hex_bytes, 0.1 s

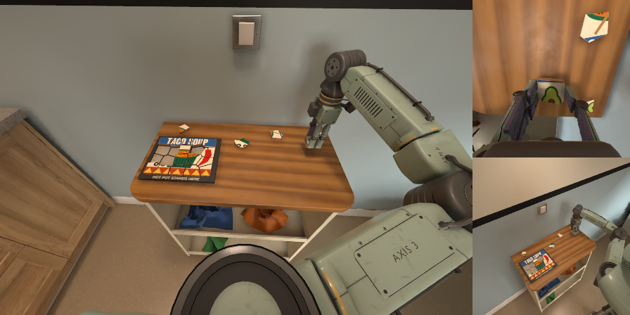R 274 426 471, 0 100 0, 2 0 100, 47. Base. Camera 1341, 0 75 66, 100 0 0

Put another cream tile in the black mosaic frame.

94D7D280180B8038F3A4F800800800
